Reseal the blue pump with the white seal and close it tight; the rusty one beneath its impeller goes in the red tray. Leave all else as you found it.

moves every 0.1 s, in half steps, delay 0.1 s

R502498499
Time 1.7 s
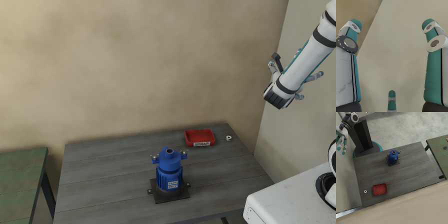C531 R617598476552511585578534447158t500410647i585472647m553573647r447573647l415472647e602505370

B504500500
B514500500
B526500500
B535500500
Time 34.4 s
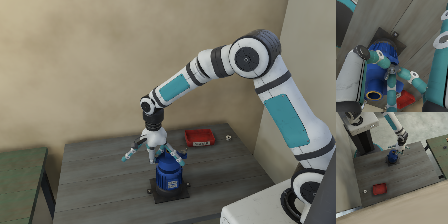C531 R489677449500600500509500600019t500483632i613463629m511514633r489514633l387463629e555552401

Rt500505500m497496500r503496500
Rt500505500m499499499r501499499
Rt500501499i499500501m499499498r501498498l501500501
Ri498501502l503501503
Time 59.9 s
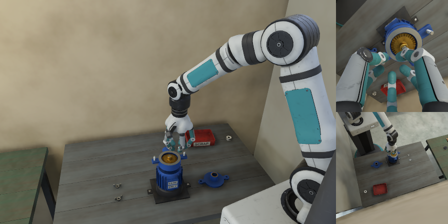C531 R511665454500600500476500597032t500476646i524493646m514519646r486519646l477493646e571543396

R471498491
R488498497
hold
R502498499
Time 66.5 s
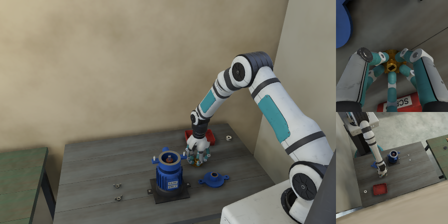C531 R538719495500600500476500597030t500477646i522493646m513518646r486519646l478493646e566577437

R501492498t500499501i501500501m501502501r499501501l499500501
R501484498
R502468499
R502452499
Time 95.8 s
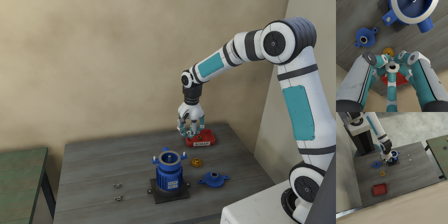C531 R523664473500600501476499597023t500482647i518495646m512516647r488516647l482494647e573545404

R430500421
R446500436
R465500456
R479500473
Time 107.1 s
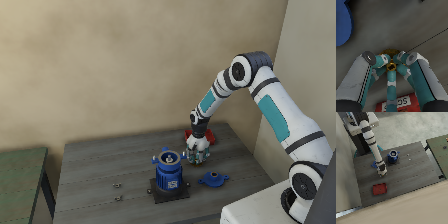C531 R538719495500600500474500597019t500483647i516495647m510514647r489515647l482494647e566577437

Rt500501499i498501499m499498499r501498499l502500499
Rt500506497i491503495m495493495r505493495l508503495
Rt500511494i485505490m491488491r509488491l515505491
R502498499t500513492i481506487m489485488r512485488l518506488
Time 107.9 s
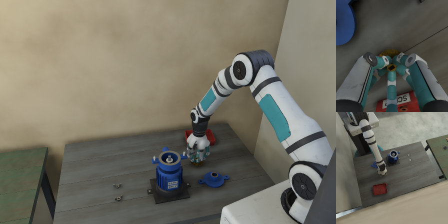C531 R538715494500600500474500597014t500485646i514496646m509511646r490512646l484495646e567575436

R493400489
R483382478
R479372471
R477370466
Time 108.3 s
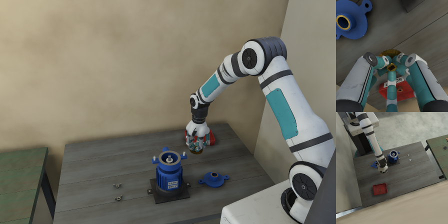C531 R535693491500600500474500596014t500485646i514496646m509511646r490512646l484495646e569563427

R467376457
R458388444
R445414427500502500500
R432442413
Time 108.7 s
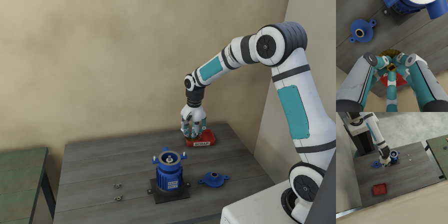C531 R527669481500600501474499597014t500485646i514496646m509511646r490512646l484495646e573550412

R424472404498502499500
R426490405
R437500417
R449500433499502502500
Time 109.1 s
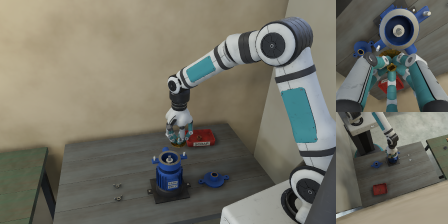C531 R511664461501600500475500597014t500485646i514496646m509511646r490512646l484495646e570545401

R466500454
R481498471i482504489m489486489l517504490
R493498488
hold
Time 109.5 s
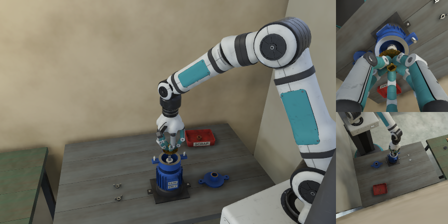C531 R504664453500600500476500597014t500485646i514496646m509511646r490512646l484495646e568544397

hold
hold
R504504499t500514491i478506485m486483486r514483486l521506487
R504514499500502500500t500515491i477506484m485482485r515482485l522506486
R502524501500504500500
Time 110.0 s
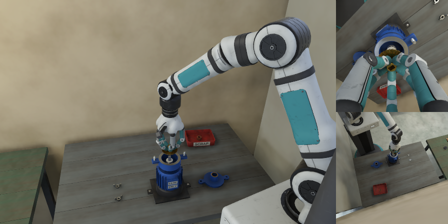C531 R504665453500600500476500597013t500485646i513496646m508511646r491512646l484495646e567544397

R502528501500504500500
R502524501
R504518499499502502500
R504512499
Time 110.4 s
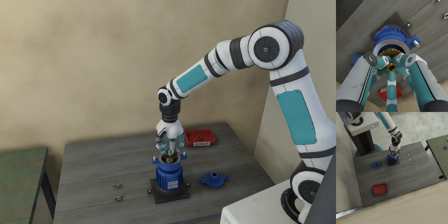C531 R504671453500600500479500598013t500486646i513496646m508511646r491512646l484495646e565547399

R504508499
R502504499
hold
hold
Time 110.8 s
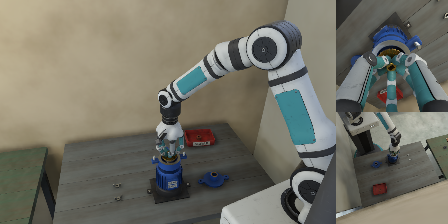C531 R504673453499600500479500598013t500486646i513496646m508511646r491512646l484495646e564547400

hold
R502504501t500517490i475507482m484480483r516480483l524507484
R502510501t500518489i473508480m483479481r517479481l526508482
R502514501t500519488m482479480l527508481
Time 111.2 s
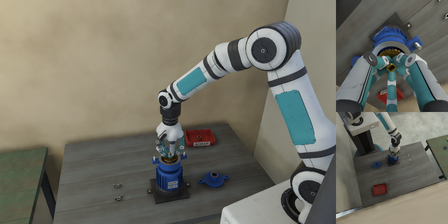C531 R504673453500600500479500598013t500486646i513496646m508511646r491512646l485495646e564547400

R504516501r518478481
R504518501
R504518499
R502516499
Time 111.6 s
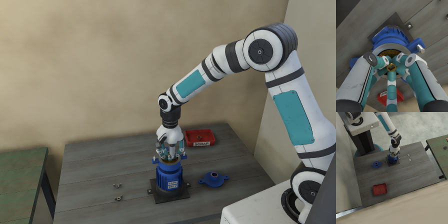C531 R504677453499600500479500598013t500486646i513496646m508511646r491512646l485495646e562548401

R502514501
hold
Ri473509480m484478480r517478481
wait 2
R504510501t500515492i479507486m487483487r513483487l520507487
R504506501t500510495i486505492m491489492r509489492l514504492
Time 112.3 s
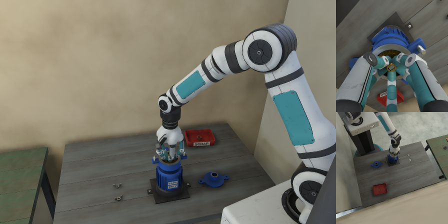C531 R504677453499600500479500598013t500486646i513496646m508511646r491512646l485495646e562549402

R504502501t500503499i495502498m497496498r503496498l505502498
R502500501t500500499i499500500m500500499r501500500l501500500
R502500499t500500499i500500499m500500499r500500499l500500499
R502498499t500500499i500500499m500500499r500500499l500500499
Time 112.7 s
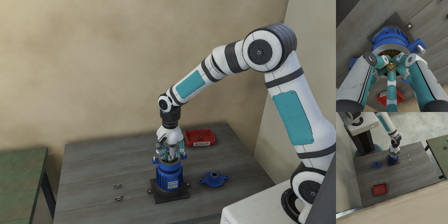C531 R504677453500600499479500598016t500484646i514495647m509512646r490513646l483495647e563549401

R502488499t500500499i501500499m500500499r500501499l499500499
R504474499t500498500i502499500m501502500r499502500l498499500
R506456500t500494500i506498500m504506500r497505500l495498500
R512446502t500497500i504499500m502504500r498503500l497499500
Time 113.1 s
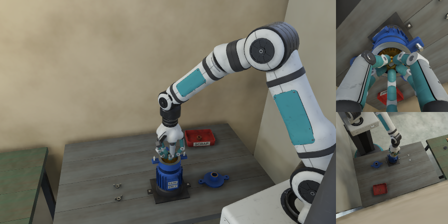C531 R504674453500600500479500598019t500482646i516495646m510513646r489514646l482494646e564548400

R529456507t500495500i506498500m503505500r497504500l495499500
R553474512t500494501i507498501m504506501r496506501l494498501
R584488519500498500500t500490501i509497501m506508501r495508501l491497501
R607492526i508497501m505508501r495507501l492497501
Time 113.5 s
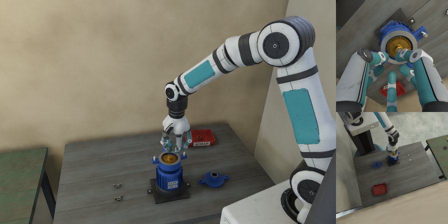C531 R515666456499600500479500598036t500473647i525492647m515521646r484521646l474492647e572542397

R623502528501498498500t500495500i506498500l495498500
R627518529501496498500m502503500
R615550526
R598578523
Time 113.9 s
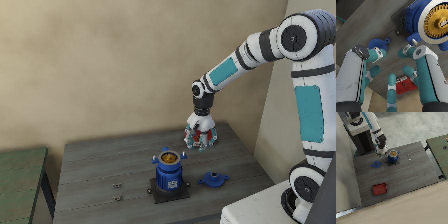C531 R537669461499600500477500597047t500469647i530490647m518526647r481525647l470490647e580540396

R575604516
R555614512
R539604508
R530584505502498501500
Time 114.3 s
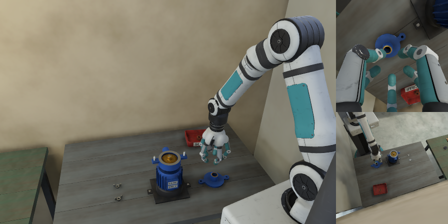C531 R552691465500600499476501597048t500468647i531490647m519526647r481526647l469490647e579545408

R520556502502498501500
R515534500
R508514500
hold
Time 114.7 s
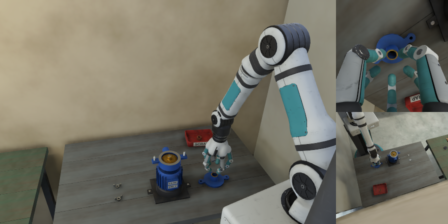C531 R555702465500600500476500597048t500468647i531490647m519526647r481526647l469490647e577551417

hold
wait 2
R500508500
R500518500500502500500
R501536498
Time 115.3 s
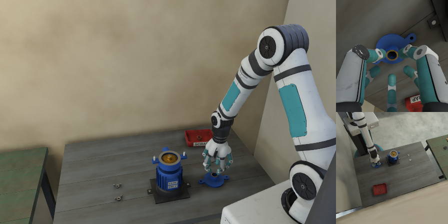C531 R555703466500600500476500597048t500468647i531490647m519526647r481526647l469490647e577552418

R501548498500502500500
R501550498
R500542500t500502500i498501500m499499500r502498500l502501500
R502532499t500505500i495502500m497496500r504495500l505502500
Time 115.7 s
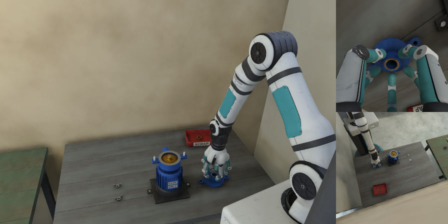C531 R555714466500600500477500597047t500469647i530490647m519526647r481525647l470490647e573559425

R502520499t500505500i495502500
R502508499t500505500i494502500m497496500r504495500l505502500
Rt500505500i494502500m497496500r504495500l505502500
Rt500505500i494502500m497496500r504495500l505502500
